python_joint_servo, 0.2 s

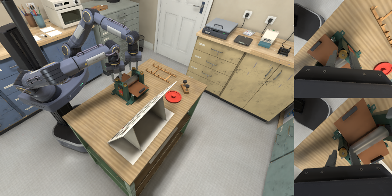R joints -6 62 58 63 -60 96 -69, 523 37 151, -1 0 -100, 80 59 0, 36. L joints -12 42 -6 62 -16 79 123, 584 189 151, 0 0 -100, 93 38 -1, 36. Torso joints 482. Base. Camera 914 -609 777, -18 65 -74, 95 30 4
right.servo_j([-0.111, 1.075, 1.019, 1.103, -1.055, 1.670, -1.199])
right.gripper.move(0.036)
left.servo_j([-0.205, 0.730, -0.107, 1.087, -0.279, 1.381, 2.139])
left.gripper.move(0.036)
torso.move(0.482)
base.move(0.000, 0.000, 0.000)

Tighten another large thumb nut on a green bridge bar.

right.servo_j([-0.100, 1.093, 1.056, 1.105, -1.087, 1.686, -1.388])
right.gripper.move(0.019)
left.servo_j([-0.224, 0.730, -0.148, 1.092, -0.252, 1.370, 2.317])
left.gripper.move(0.016)
